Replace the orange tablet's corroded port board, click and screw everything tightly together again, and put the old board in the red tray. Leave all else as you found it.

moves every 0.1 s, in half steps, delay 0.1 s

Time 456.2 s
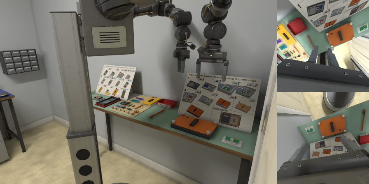C517 R585550447500600500429500570110e577451394 L563550501500600500520500402030e545451552

B500500474
L499500502 B500500481
R501500502 B500500488
L499500502 B500500494
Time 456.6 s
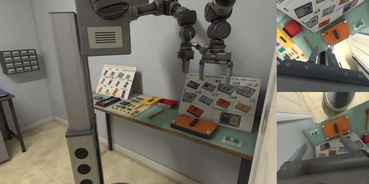C517 R584550439500600500433500574110e574451387 L566550494500600500514500401030e551451546

R499500502
R499500502
hold
hold
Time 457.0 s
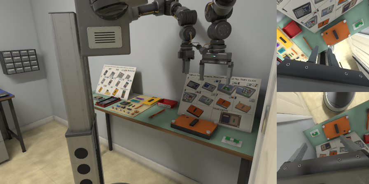C517 R584550439500600500433500574110e574451386 L566550494500600500513500401030e551451546

hold
hold
R500508500e500508500 L500508500e500508500
R500518500e500518500 L500518500e500518500
R500528500e500528500 L500528500e500528500
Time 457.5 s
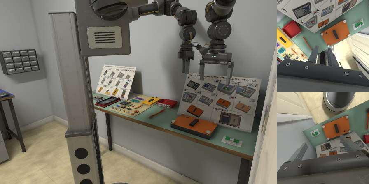C517 R584551439500600500433500574110e574453387 L566551494500600500513500401030e551453546

R500534500e500536500 L500534500e500536500
R500544500e500544500 L500544500e500544500
R500554500e501552502 L500554500e502552499
R500552500e501550502 L500552500e502550499
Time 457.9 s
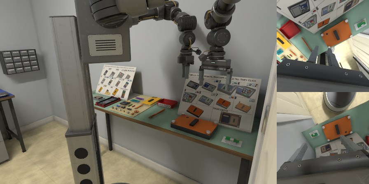C517 R584559439500600500433500574110e574462387 L566560494500600500513500401030e551462546

R500544500e500544500 L500544500e500544500
R500542500e500544500 L500544500e500544500
R498544501e500544500 L498544501e500544500
R498544501e500544500 L498544501e500544500
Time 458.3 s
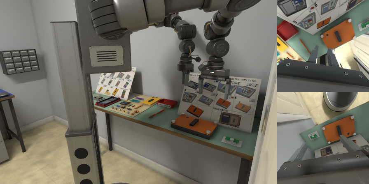C517 R584570439500600500433500574110e574471387 L566570494500600500513500401030e551472546

R500544500e500546500 L500544500e500544500
R500542500e500542500 L500542500e500542500
R500540500e500540500 L500538500e500540500
R500538500e500538500 L500538500e500538500
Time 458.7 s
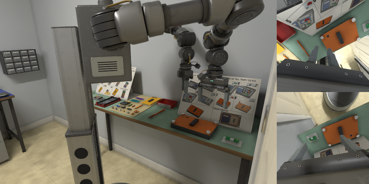C517 R584579439500600500433500574110e574481387 L566579494500600500513500401030e551481546

R500536500e500538500 L500538500e500538500
R500540500e500540500 L500540500e500540500
R500542500e500542500 L500542500e500542500
R498542501e500542500 L500542500e500544500
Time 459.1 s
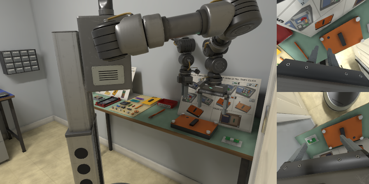C517 R584587439500600500433500574110e574489387 L566587494500600500513500401030e551489546

R498540501e500540500 L500540500e500542500
R500538500e500538500 L498538501e500538500
R500536500e500538500 L498536501e500536500
R500534500e500536500 L500534500e500536500
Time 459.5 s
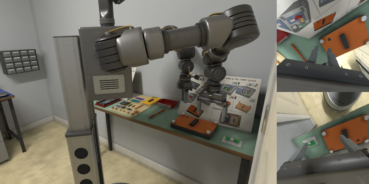C517 R584596439500600500433500574110e574498387 L566596495500600500513500401030e551498546

R500534500e499534498 L500534500e500536500
R499536498e500536500 L500536500e500536500
R499536498e500536500 L500536500e500536500
R500530500e500532500 L500530500e498534501
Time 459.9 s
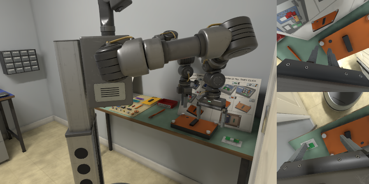C517 R584603439500600500433500574110e574505387 L566604495500600500513500401030e551506546

R500520500e498524499 L500520500e498524501
R498510501 L499510498
hold
R500500500
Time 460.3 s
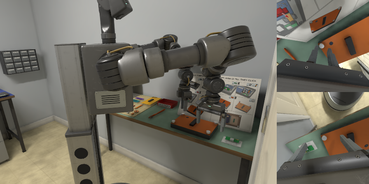C517 R584607439500600500433500574110e574508387 L566607494500600500513500401030e551509546

L498502501
hold
R500502500500500500460 L500502500500502500500
R499512504500500500460 L500502500500534500500
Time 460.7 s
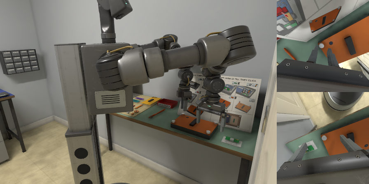C517 R584607439500600500433500574110e574508387 L566607494500600500513500401030e551509546

R500524508500500500460 L499504502500578500500
R500522508500500500460 L499506502500606500500
R500512506500500500460 L499506502500614500500e500486492
R499502502500500500460 L501504502500616500500
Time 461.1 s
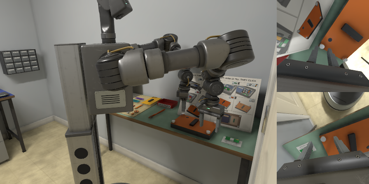C517 R584611441500600500433500574063e574511389 L566608495500600500447500415030e551507545

L499504502500614500500
L499506502499616498500e499484490
L499506502500614500500
L501506502500614500500
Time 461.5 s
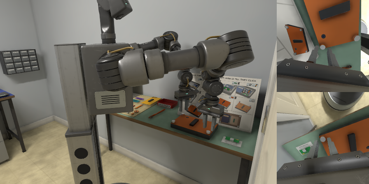C517 R584611441500600500433500574030e574511389 L566610495500600500401500483030e551504543

L501506502500616500500
L500506500500616500500
L499504502500612500500e501504502
L501502502500580500500
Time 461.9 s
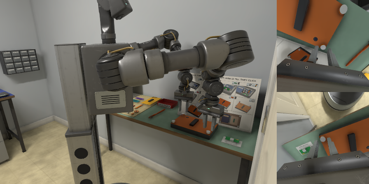C517 R584611441500600500433500574030e574511389 L566611495500600500422500562030e551503541

L499502502500536500500
hold
L499500498
L499500498500500500500
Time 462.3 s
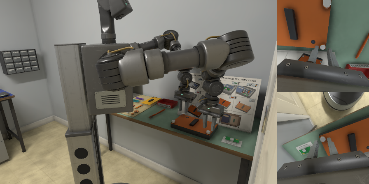C517 R584611441500600500433500574030e574511389 L566611496500600500433500574030e551503542

hold
R500504500 L500504500
R500516500 L500516500
R500526500 L498526499
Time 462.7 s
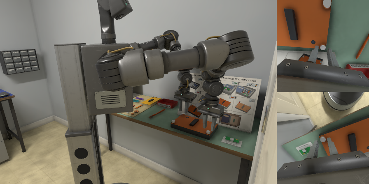C517 R584612441500600500433500574030e574512389 L566612496500600500433500574030e552504541

R500526500 L498524499
R500516500500500500470 L500516500500500500470
R499506498
hold
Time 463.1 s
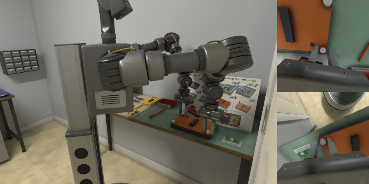C517 R584616441500600500433500574019e574515389 L566616495500600500433500574029e552507541

hold
L500500500
hold
R499500498500484500500 L500500500500486500500
R499500498500440500500e498484507 L500500500500440500500
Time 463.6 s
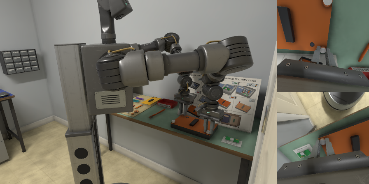C517 R584616441500600500432500574018e574515389 L566616496500600500432500574018e552507541

R499500498500398500500 L500500500500398500500
R499500498498382501500e495474520 L500500500500382500500
R499500498498378501500 L500500500500380500500
R499500498500376500500 L500500500500378500500
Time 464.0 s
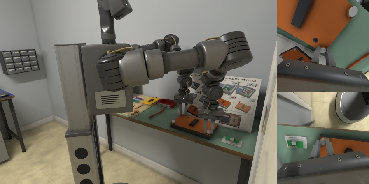C517 R584616441500600500401500512018e574510392 L566616495500600500401500511018e552512544

R499500498500376500500e498488507 L500500500500378500500e499516511
R499500498499376498500 L500500500500378500500
R501500498499378498500e499498504 L500500500500378500500
R501500498500380500500e501508498 L500500500500378500500
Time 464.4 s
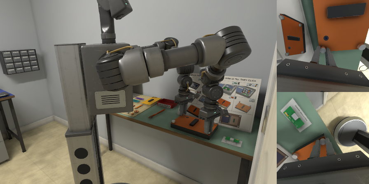C517 R584616441500600500430500429018e573508393 L566616496500600500430500429018e552516546

R502500499500378500500 L500500500500378500500
R502500499500378500500e500500500 L500500500500380500500
R502500499499380498500 L500500500500380500500
R502500499500380500500e501504498 L500500500500378500500e497514505
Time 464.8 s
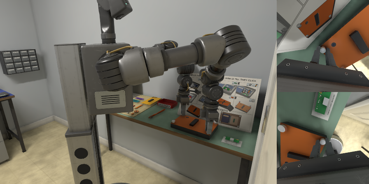C517 R584616441500600500512500401018e573508394 L566616496500600500512500401018e552520548

R502500499500380500500 L500500500500378500500
R502500499500378500500e500500500 L500500500500378500500
R500500500502378499500e500500500 L500500500498378501500e500496500
R501500502502376499500e501502496 L500500500498378501500
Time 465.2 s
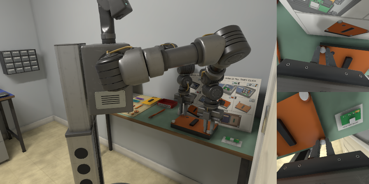C517 R584616441500600499584500446018e573508393 L566616496500600500584500446018e551522549

R501500502500376500500 L500502500500378500500
R501500502500376500500e500502500 L500502500501376502500e501500498
R501502502500378500500e501504496 L500502500500378500500e503490497
R501502502501376502500e501506498 L500502500500378500500
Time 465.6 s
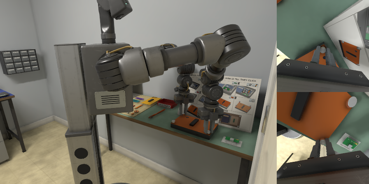C517 R584616441500600500595500533018e573508393 L566616496500600500594500533018e552521549

R498502501501392502512 L500502500500392500512
R498502501500436500500 L500502500500436500500
L500502500500478500500
hold
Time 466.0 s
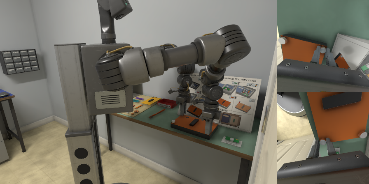C517 R584616441500600500558500582030e573507394 L566616496500600500558500581030e551524549

R500498500500516500500 L499498498498516501500
R500498500500560500500 L499498498500560500500
R500500500500602500500 L500500500500600500500e502480493
R500500500500618500500 L500500500500618500500
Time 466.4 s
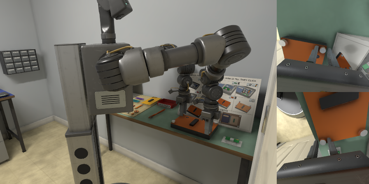C517 R584616441500600500579500562030e574510392 L566616496500600500579500562030e552522549

R502500499500622500500 L500498500500622500500
R499500498500622500500 L498500501500622500500e502480491
R498500501500620500500 L500500500500622500500
R498500501500620500500e503524489 L500500500500622500500
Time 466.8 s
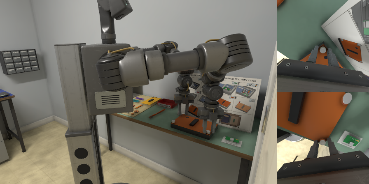C517 R584616441500600500597500477030e575516389 L566616496500600500597500477030e552518547

R500500500500620500500 L500498500499620498500
R500500500499622498500 L500498500499622498500
R500502500499622498500 L498500501500622500500e501480489
R500500500500622500500e501510496 L500500500500622500500
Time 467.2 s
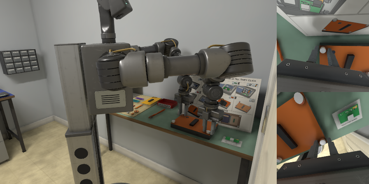C517 R584616441500600500544500410030e575522387 L566616496500600500543500410030e552514545

R499500498500622500500e500496500 L500500500500622500500
R500498500500622500500 L500500500500622500500
R498500501500622500500e501500502 L498500501500622500500e500480485
R500500500500622500500 L500498500500622500500
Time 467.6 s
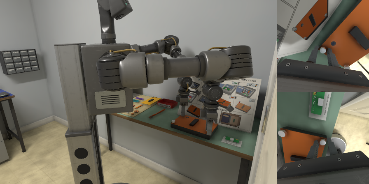C517 R584616441500600500456500410030e575522386 L566616496500600500456500410030e552509542

R500500500500620500500e499492504 L500498500500620500500
R500500500500622500500 L500500500498622501500e499500502
R500498500500622500500e500496500 L500500500498622501500
R500500500500624500500e500502500 L501500502500622500500e500510508
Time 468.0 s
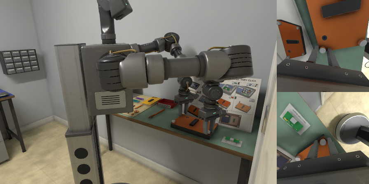C517 R584616441500600500403500477030e575522386 L566616496500600500403499477030e552507541

R500500500500624500500e500502500 L500498500499622498500
R500500500500622500500e501498502 L500500500499622498500
R500500500500606500470 L500500500500608500470
R498500501500564500500 L500500500500564500500
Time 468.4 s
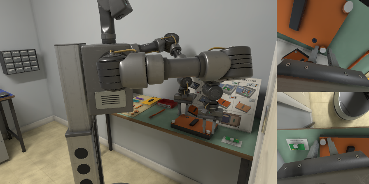C517 R584616441500600500421500561030e575522387 L566616496500600500421500561030e552506540

L500500500500520500500
L500500500
hold
hold
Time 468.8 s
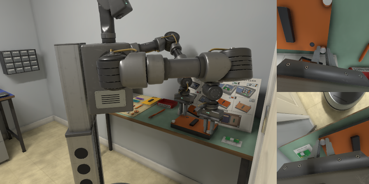C517 R584616441500600500433500574018e575523386 L566616496500600500433500574018e552506540

R500500500500484500500 L500500500500484500500
R500500500500440500500 L500500500500440500500
R500500500500400500500e498478509 L500500500500400500500
R500500500500382500500 L500500500500382500500
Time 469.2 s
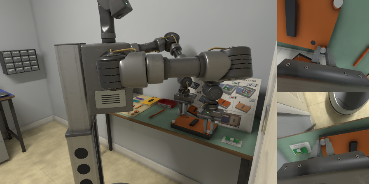C517 R584616441500600500410500543018e575521387 L566616496500600500410500543018e552508542

R500500500500378500500 L500500500500378500500
R500500500500378500500e498470513 L500500500500378500500e499516513
R500500500500378500500 L500500500500378500500
R500500500500380500500 L500500500500380500500
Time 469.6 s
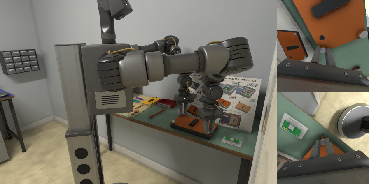C517 R584616441500600500410500456018e574515389 L566616496500600500410500456018e552512544

R500500500500380500500e496470514 L500500500500380500500
R500500500500378500500 L500500500500378500500
R500500500500378500500 L500500500500378500500e499516511
R500500500500378500500e497486511 L500500500500378500500
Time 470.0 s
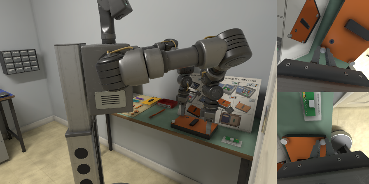C517 R584616441500600500479500402018e573509393 L566616496500600500478500402018e552517547

R500500500499380498500 L500500500500378500500
R500500500500378500500e500500500 L500500500500378500500
R500500500500378500500 L500500500500378500500
R500500500500376500500e501504498 L500500500500378500500e498516507
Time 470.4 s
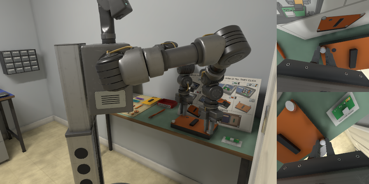C517 R584616441500600500563500422018e573508394 L566616496500600500563500422018e552521548

R500500500500378500500e501504496 L500500500498378501500
R500500500500378500500e501506496 L500500500500376500500e502496499
R500500500500380500500 L500500500500380500500e501492496
R500500500500380500500e500500500 L500500500500380500500
